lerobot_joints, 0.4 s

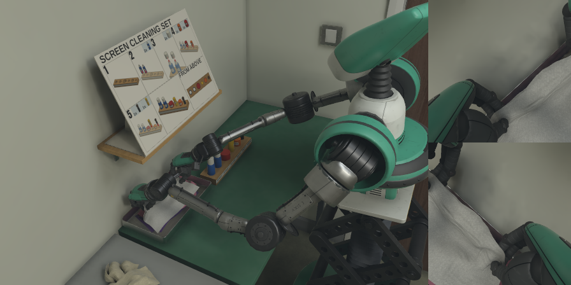R joints 72 -12 -84 41 28 -53 62, 631 153 56, 14 3 -99, 98 15 14, 0, tips 17 45 122, 24 57 125, 5 56 125, -10 43 56, -22 42 51. L joints 38 32 -15 72 43 -55 -10, 653 329 64, 15 -4 -99, -97 18 -15, 0, tips 17 -45 122, 23 -58 125, 6 -53 124, -10 -43 56, -22 -42 51. Torso joints 281. Base. Camera -90 1070 1029, 43 -70 -57, -87 -49 -5
{"right_j1.pos": 72.4, "right_j2.pos": -12.4, "right_j3.pos": -83.5, "right_j4.pos": 41.4, "right_j5.pos": 27.6, "right_j6.pos": -52.5, "right_j7.pos": 62.1, "right_grip.pos": 0, "right_thumb_x.pos": 17.5, "right_thumb_y.pos": 44.9, "right_thumb_z.pos": 121.7, "right_index_x.pos": 24.0, "right_index_y.pos": 56.9, "right_index_z.pos": 125.1, "right_middle_x.pos": 5.3, "right_middle_y.pos": 56.1, "right_middle_z.pos": 125.0, "right_ring_x.pos": -10.0, "right_ring_y.pos": 43.4, "right_ring_z.pos": 55.8, "right_little_x.pos": -22.0, "right_little_y.pos": 42.0, "right_little_z.pos": 50.7, "left_j1.pos": 38.4, "left_j2.pos": 31.6, "left_j3.pos": -14.8, "left_j4.pos": 71.8, "left_j5.pos": 42.6, "left_j6.pos": -55.3, "left_j7.pos": -9.8, "left_grip.pos": 0, "left_thumb_x.pos": 17.3, "left_thumb_y.pos": -45.1, "left_thumb_z.pos": 121.7, "left_index_x.pos": 23.2, "left_index_y.pos": -57.7, "left_index_z.pos": 125.3, "left_middle_x.pos": 5.9, "left_middle_y.pos": -53.3, "left_middle_z.pos": 123.7, "left_ring_x.pos": -10.5, "left_ring_y.pos": -43.1, "left_ring_z.pos": 55.7, "left_little_x.pos": -22.1, "left_little_y.pos": -42.0, "left_little_z.pos": 51.0, "t1.pos": 280.8, "forward.pos": 0.0, "left.pos": 0.0, "turn_left.pos": 0.0}

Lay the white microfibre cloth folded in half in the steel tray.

{"right_j1.pos": 72.3, "right_j2.pos": -15.5, "right_j3.pos": -83.4, "right_j4.pos": 37.2, "right_j5.pos": 27.4, "right_j6.pos": -51.3, "right_j7.pos": 61.7, "right_grip.pos": 0, "right_thumb_x.pos": 17.6, "right_thumb_y.pos": 57.9, "right_thumb_z.pos": 115.8, "right_index_x.pos": 21.9, "right_index_y.pos": 47.2, "right_index_z.pos": 121.2, "right_middle_x.pos": 5.2, "right_middle_y.pos": 47.0, "right_middle_z.pos": 120.7, "right_ring_x.pos": -10.1, "right_ring_y.pos": 43.6, "right_ring_z.pos": 55.6, "right_little_x.pos": -21.3, "right_little_y.pos": 41.3, "right_little_z.pos": 51.2, "left_j1.pos": 38.4, "left_j2.pos": 32.3, "left_j3.pos": -14.3, "left_j4.pos": 70.8, "left_j5.pos": 43.9, "left_j6.pos": -54.9, "left_j7.pos": -11.4, "left_grip.pos": 0, "left_thumb_x.pos": 17.1, "left_thumb_y.pos": -57.8, "left_thumb_z.pos": 116.1, "left_index_x.pos": 21.8, "left_index_y.pos": -47.4, "left_index_z.pos": 121.5, "left_middle_x.pos": 5.9, "left_middle_y.pos": -48.0, "left_middle_z.pos": 120.5, "left_ring_x.pos": -10.7, "left_ring_y.pos": -43.4, "left_ring_z.pos": 55.5, "left_little_x.pos": -21.6, "left_little_y.pos": -41.8, "left_little_z.pos": 51.2, "t1.pos": 280.8, "forward.pos": -0.1, "left.pos": 0.0, "turn_left.pos": 0.0}
